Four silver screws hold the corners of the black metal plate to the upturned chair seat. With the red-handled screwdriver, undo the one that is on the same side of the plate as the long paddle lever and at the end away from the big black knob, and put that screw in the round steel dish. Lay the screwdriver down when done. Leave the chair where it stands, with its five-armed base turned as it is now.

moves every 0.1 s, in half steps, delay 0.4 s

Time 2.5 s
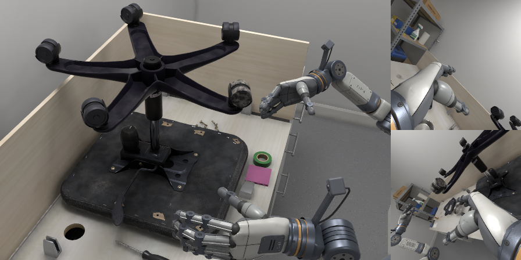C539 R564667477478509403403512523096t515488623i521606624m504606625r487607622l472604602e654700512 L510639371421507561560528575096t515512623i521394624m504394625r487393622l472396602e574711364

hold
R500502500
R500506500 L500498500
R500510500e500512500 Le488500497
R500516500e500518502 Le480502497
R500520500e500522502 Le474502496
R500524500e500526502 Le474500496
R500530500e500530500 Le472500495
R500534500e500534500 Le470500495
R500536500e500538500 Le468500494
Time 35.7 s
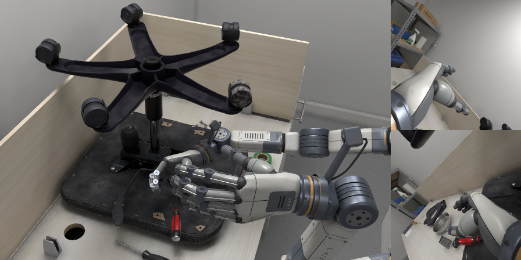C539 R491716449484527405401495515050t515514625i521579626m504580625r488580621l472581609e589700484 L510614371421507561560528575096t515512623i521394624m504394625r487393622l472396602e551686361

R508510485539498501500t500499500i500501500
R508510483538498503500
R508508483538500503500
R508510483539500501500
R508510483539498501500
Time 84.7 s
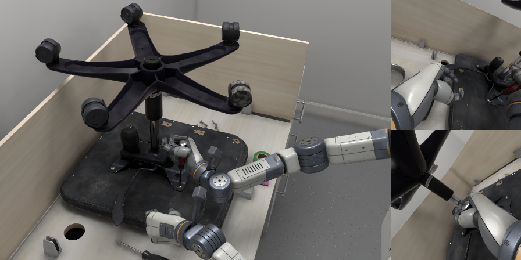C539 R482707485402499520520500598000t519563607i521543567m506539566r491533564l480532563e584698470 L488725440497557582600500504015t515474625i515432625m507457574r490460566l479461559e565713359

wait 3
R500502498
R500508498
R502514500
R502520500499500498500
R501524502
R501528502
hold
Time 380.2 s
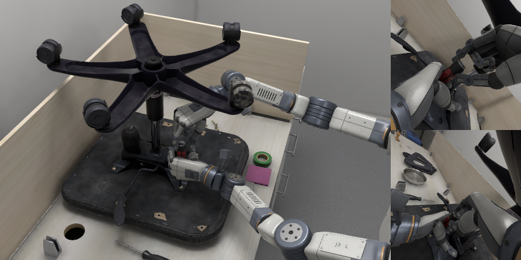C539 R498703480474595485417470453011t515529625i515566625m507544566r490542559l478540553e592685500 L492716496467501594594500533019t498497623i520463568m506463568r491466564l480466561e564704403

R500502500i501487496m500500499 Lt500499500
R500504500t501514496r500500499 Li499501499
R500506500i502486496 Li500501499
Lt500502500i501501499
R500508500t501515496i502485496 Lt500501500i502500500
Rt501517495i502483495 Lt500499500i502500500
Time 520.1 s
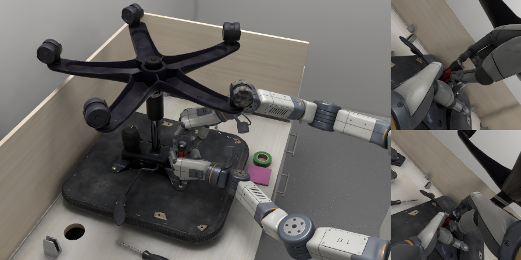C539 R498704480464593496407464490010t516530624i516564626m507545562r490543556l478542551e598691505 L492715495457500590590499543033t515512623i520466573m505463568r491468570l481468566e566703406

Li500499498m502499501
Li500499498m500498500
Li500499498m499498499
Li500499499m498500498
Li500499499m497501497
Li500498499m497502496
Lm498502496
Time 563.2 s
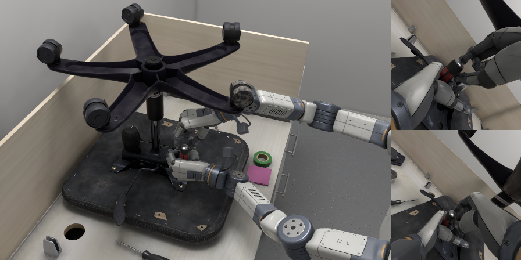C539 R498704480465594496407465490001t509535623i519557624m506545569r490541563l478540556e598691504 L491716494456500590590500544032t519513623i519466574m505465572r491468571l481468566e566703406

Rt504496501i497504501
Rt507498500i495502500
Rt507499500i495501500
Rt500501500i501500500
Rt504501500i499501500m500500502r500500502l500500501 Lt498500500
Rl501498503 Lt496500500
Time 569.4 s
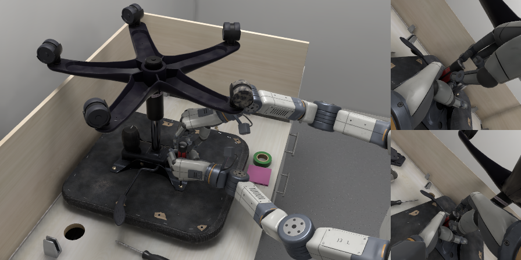C539 R499704479464593496407464490011t515529624i516565626m507545563r490543556l478542551e598692505 L491715494456500590590500544019t515500626i519466574m505465572r491468571l481468566e566703406

hold
R498502501
R496502501
R494504501
R493504502
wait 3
Lt500496499i500499498m500499499r500499495l501499496
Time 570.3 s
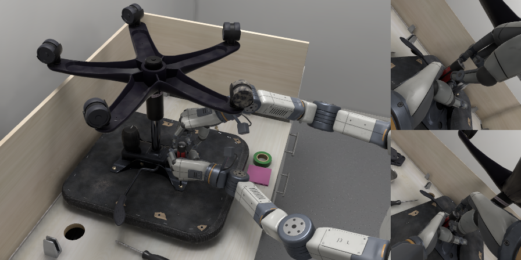C539 R498704480464593497407464490011t515529624i516565626m507545563r490543556l478542551e598691504 L491715494456500590590500544019t515500626i519466574m505465572r491468571l481468566e566703406

Lt500497499
Lt500499498
Lt500503499r499499498
Lt500502499
Lt500499500
hold
Lt500499500
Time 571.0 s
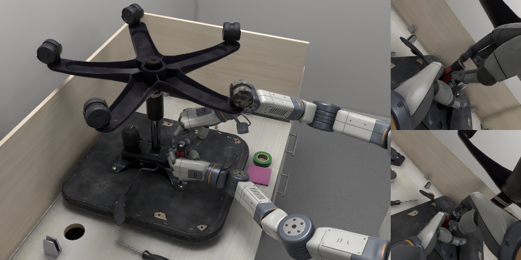C539 R498704480464593497407464490011t515529624i516565626m507545563r490543556l478542551e598691504 L492715494456500590590500544017t515497625i519465573m505464571r491468567l481467562e566703406

hold
Lt500501500
hold
Lt501500500
Lt500499500r500498497l500498497
Lt499491501
Lt499490501
Lt500490500
Lt500495500
Lt500501500
Lt500501500
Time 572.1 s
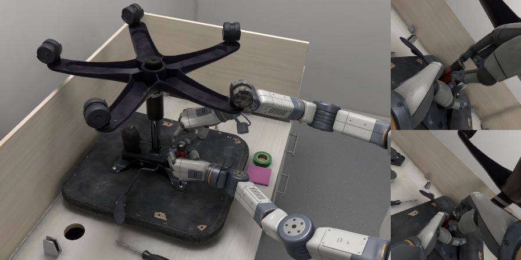C539 R498704480464593497407464490011t515529624i516565626m507545563r490543556l478542551e598691504 L492715494456500590590500544011t514491625i519465573m505464571r491465563l480465560e566703406

hold
Lt500499500
Lt500497500
R500504500 Lt500497499
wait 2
Lt500505500i500499498m500499498r499498497l500499498
Lt500489500
hold
Rt501514497i503482494 Lr499499497
Lr499498497
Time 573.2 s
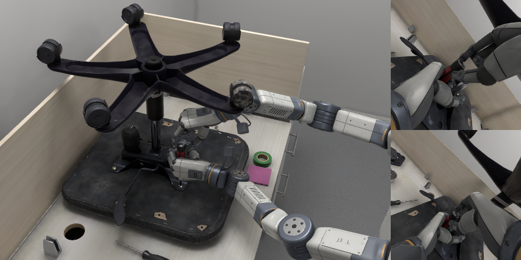C539 R498704480464593497407464490011t515529624i516565626m507545563r490543556l478542551e598691504 L492715494456500590590500544006t515485624i519465572m505464570r491465563l480465559e566703406

Lt500499500r499498496
Lr500498497
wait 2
Lr500499499
Lr500499500
Lr500499501
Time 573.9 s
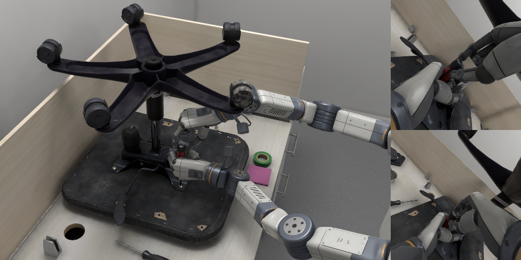C539 R498704480464593496407464490011t516529624i517565626m507545563r490543556l478542551e598691504 L492715495456500590590499544000t515474624i520464571m505463569r490463559l479464557e566703407

Lt500512500r500502504
Lt501500500r500501504
Lt500498500r500502504
Lr500501502
Lr500501499l501500499
Ll502500499
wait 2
Ll501500500
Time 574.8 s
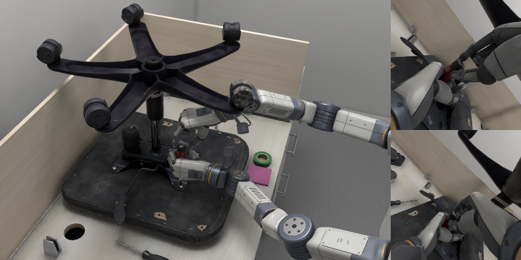C539 R498704480464593496407464490011t516529624i517565626m507545563r490543556l478542551e598691504 L492715494456500590590500544000t515474624i520464571m505463569r491466564l480464557e566703406

Ll500500501
Ll499500501
Ll499500501
Ll499500501
Rt501510498i501490498m500500501
Rt500499500i500501500m500500502r500500501l500500501 Ll501499500
Rt500495500i500505500r500499502l500499502 Ll502499499
Rm500500503r500499503
Rt501497500i498502500l501499502 Ll502500499
Rt503499500m500500502r500500502l501500502
Rt504500500m500500502r500500502 Ll501500500
Rt502503500i499496500
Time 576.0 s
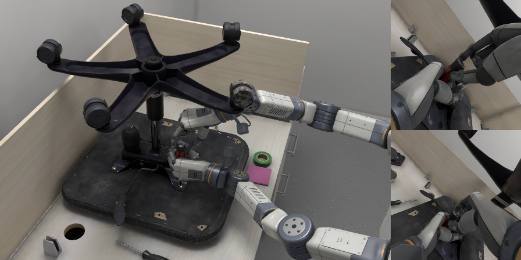C539 R498704480464593497407464490015t516527624i517569626m507545564r490542557l478541552e598691504 L491716494456500590590500544000t515474624i520464571m505463569r491466563l480464558e566703406

Rt501508499i501491499l500500501
Rt500513497i502485497m500500501r500500501
Rt496513498i502486497 Ll500501500
Ri502487497
Rt496511498i503487497m500500501
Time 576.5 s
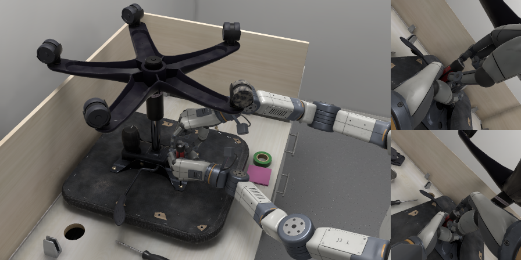C539 R498704480464593497407464490014t519527624i515568626m507545568r490542560l479541554e598692504 L491716494456500590590500544000t515474624i520464571m505463569r491466563l480464557e566703406

Rt495511497i504487496 Ll500499500
Rt494512497i505486496
Rt494513497i505486496l501500501 Lm501500499l501499500
Rt495515497i504486496
Rt497515497i503485496r500500501 Li501499499r499499500l502500500
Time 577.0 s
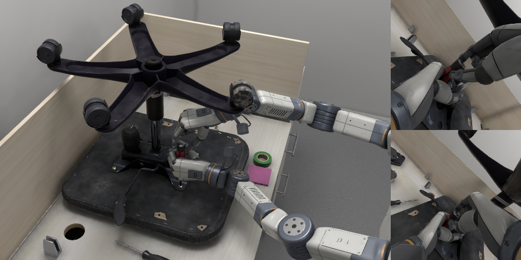C539 R498704480464593496407464490010t517530624i516566626m507545568r490542561l478541555e598691504 L491716494456500590590500544000t515474624i520464571m505463569r491466563l479465557e566703406

Rt498515498
Rt493503500i504497500 Li501499498m499499498l501500500
Rt492501499i504500500
Rt491499499i505502500 Li500500497m498499497
Rt496498499i502503500 Li499501497
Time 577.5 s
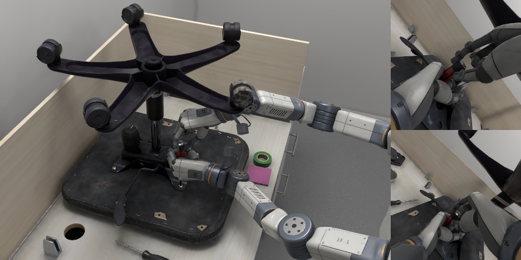C539 R498704480464593496407464490003t508534625i528560626m507545569r490542562l479541556e598691504 L491715494456500590590499544000t515474624i520463571m506463569r490465564l480464557e566703407

Rt504494500i495507500
Rt513492500i487508500 Li498502500m501500499r501500500
Rt518493500i483507500 Li499501502m502500500
Rt515497500i488502500 Li500501503m503500501
Rt508504499i495495499 Li501500503r499500500
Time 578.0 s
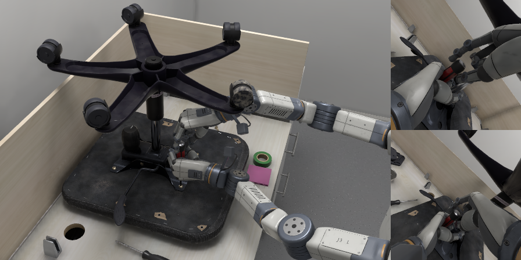C539 R498704480464593497407464490007t501532624i531563626m507545569r490542562l479541556e598691504 L491715494456500590590499544000t515474624i520464568m504463568r490465563l480464557e566703406

Rt502511498i500487498 Li502499502m502499501r498500499
Rt500514497i502484497 Li502497501m500499501
Rt497512497 Li501498499m498499500
Rt496511497 Li499500498m497499499r500499500
Rt495512497i503486496 Lm497500498
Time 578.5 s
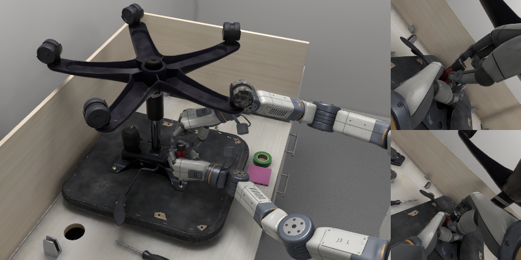C539 R498704480464593496407464490013t519528624i515568626m507545569r490542562l479541556e598692504 L492716494456500590590499544000t515474624i520465572m507463569r490466564l480464557e566703406

Rt495513497i505486496 Lm497500497
Rt494514497i506485496 Lm498501497
Rt495514498i505486497 Lm500501497
Rt495514498i503487497 Li500501498m503501497
Rt496514498i502487497
Lm503500499
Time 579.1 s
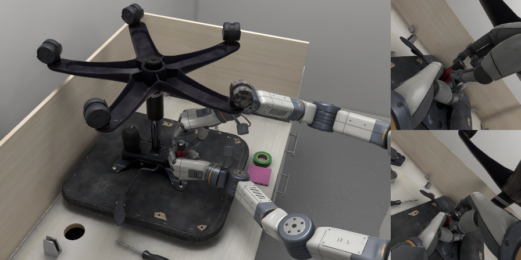C539 R498704480464593496407464490007t514532624i521563626m507545569r490542562l479541556e598692504 L492715495456500590590499544000t515474624i520463571m503463568r490465564l480464557e566703407

Rt490500499i505503501 Li500501497m503498500
Rt488495499i508510502 Lm502497501
Ri507511502 Lm500497502
Rt500491501i500509501 Li500499500m497498503
Rt510491500i491509500 Li500499502
